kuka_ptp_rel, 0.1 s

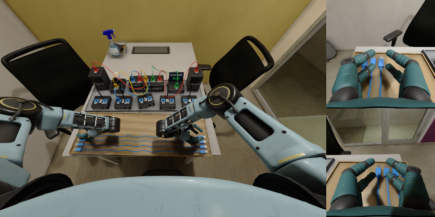R joints 75 -5 -140 79 -95 105 94, 340 -198 73, 0 -91 -42, -100 0 0, 23, tips 19 -20 131, 19 20 131, -19 20 131, -19 -20 131. L joints 73 43 -133 95 45 -102 -103, 358 447 73, 0 91 -42, 100 0 0, 22, tips 19 19 131, 19 -19 131, -19 -20 131, -19 20 131. Torso joints 752. Base. Head 0 57. Camera 123 1 688, 54 0 -84, 0 -100 0

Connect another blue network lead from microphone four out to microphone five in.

R: PTP_REL {A1 -1.02, A2 -0.60, A3 -0.58, A4 -1.72, A5 -0.64, A6 -0.46, A7 -0.91}
R: GRIP(14.6)
L: PTP_REL {A1 -0.83, A2 -0.52, A3 -0.20, A4 -1.09, A5 -0.47, A6 0.88, A7 -0.02}
L: GRIP(12.7)
